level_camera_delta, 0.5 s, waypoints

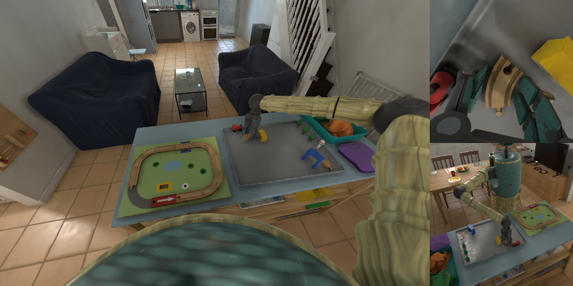R 219 636 661, -1 100 0, 54 0 -84, 56. Base. Camera 661, 0 74 68, 100 0 0

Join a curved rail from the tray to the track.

R500500500500500500454 B500500500
